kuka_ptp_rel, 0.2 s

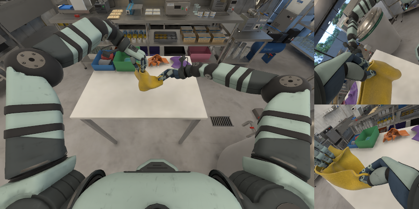R joints 108 35 57 85 4 -27 11, 579 -14 1003, -33 89 -32, 90 20 -38, 0, tips 12 30 105, 20 39 105, 2 40 106, -11 38 103. L joints 120 18 52 55 24 -78 -109, 567 78 1070, -4 -15 -99, 23 96 -16, 0, tips 18 -29 105, 19 -43 106, 3 -39 105, -10 -38 102. Torso joints 691. Base. Head 0 56. Camera 127 0 1412, 56 0 -83, 0 -100 0

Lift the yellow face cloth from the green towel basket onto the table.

R: PTP_REL {A1 3.09, A2 1.52, A3 -1.68, A4 3.60, A5 -0.44, A6 5.38, A7 -4.77}
L: PTP_REL {A1 0.38, A2 3.50, A3 2.98, A4 5.15, A5 2.16, A6 7.22, A7 3.00}
